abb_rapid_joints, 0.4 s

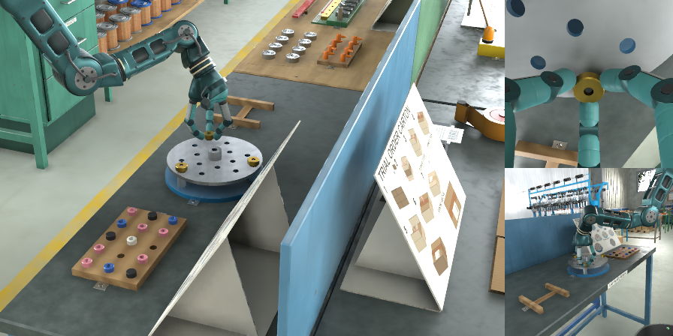R joints -8 21 83 -36 -85 -118, 530 -4 68, 0 0 -100, -54 84 0, 24, tips 0 -22 151, 17 10 151, -16 9 152. Torso joints 794. Base. Camera -132 -1537 940, 39 77 -50, 89 -45 1
MoveAbsJ [-7.8,20.6,82.9,-36.1,-85.3,-117.7], vmax, fine, tool0;
g_MoveTo 23.6;
Set_thumb [0.0,-21.7,151.1];
Set_index [17.3,10.0,151.3];
Set_middle [-16.1,9.3,152.0];
Set_torso [794.2];
Set_base [0.0,0.0,0.0];

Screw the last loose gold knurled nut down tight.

MoveAbsJ [-8.5,23.6,78.0,-39.4,-92.0,-106.1], vmax, fine, tool0;
g_MoveTo 20.3;
Set_thumb [0.0,5.2,135.8];
Set_index [-16.2,-9.9,125.2];
Set_middle [19.8,-11.2,122.2];
